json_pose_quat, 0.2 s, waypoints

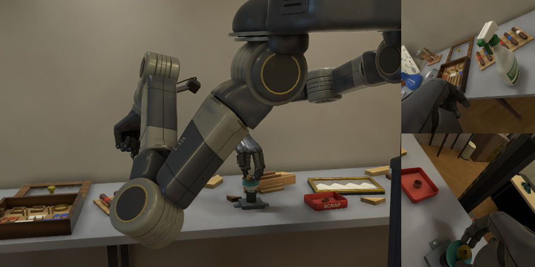R 508 -140 95, 0 0 -100, -100 10 0, 28, tips 15 25 124, 24 68 125, 6 68 125, -10 40 66, -22 39 60. L 428 260 224, 0 0 -100, -100 0 0, 31, tips 15 -15 124, 15 -78 125, 7 -44 74, -10 -40 66, -21 -39 60. Base. Camera -469 761 487, 79 -58 -20, -60 -80 -3
{"right": {"position": [0.508, -0.140, 0.095], "rotation": [0.002, -0.672, 0.741, 0.000], "gripper": 0.028, "thumb": [0.015, 0.025, 0.124], "index": [0.024, 0.068, 0.125], "middle": [0.006, 0.068, 0.125], "ring": [-0.010, 0.040, 0.066], "little": [-0.022, 0.039, 0.060]}, "left": {"position": [0.428, 0.260, 0.224], "rotation": [0.001, 0.708, -0.707, 0.001], "gripper": 0.031, "thumb": [0.015, -0.015, 0.124], "index": [0.015, -0.078, 0.125], "middle": [0.007, -0.044, 0.074], "ring": [-0.010, -0.040, 0.066], "little": [-0.021, -0.039, 0.060]}, "base": [0.000, 0.000, 0.000]}

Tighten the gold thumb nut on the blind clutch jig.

{"right": {"rotation": [0.002, -0.670, 0.742, 0.000], "gripper": 0.019, "thumb": [0.015, 0.030, 0.124], "index": [0.024, 0.064, 0.125], "middle": [0.006, 0.063, 0.125], "little": [-0.021, 0.039, 0.060]}, "left": {"rotation": [-0.001, 0.708, -0.706, 0.002], "gripper": 0.032, "thumb": [0.015, -0.014, 0.124], "little": [-0.021, -0.039, 0.059]}, "base": [0.000, 0.000, 0.001]}
